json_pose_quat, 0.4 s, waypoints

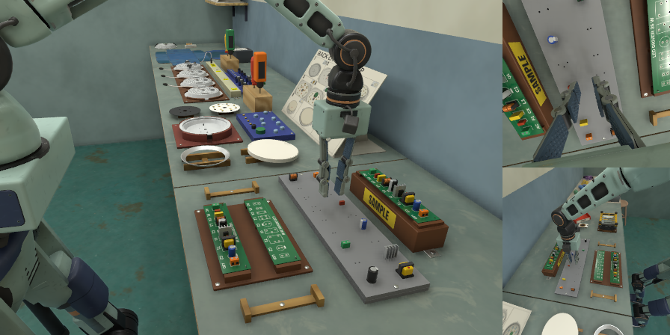R 619 62 75, -1 0 -100, -100 -4 1, 24. Base. Camera 305 -591 467, 18 88 -45, 98 -20 0
{"arm": {"position": [0.619, 0.062, 0.075], "rotation": [0.005, 0.722, -0.691, -0.004], "gripper": 0.024}, "base": [0.000, 0.000, 0.000]}

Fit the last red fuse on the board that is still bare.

{"arm": {"position": [0.653, 0.072, 0.053], "rotation": [-0.001, 0.723, -0.691, -0.002]}}
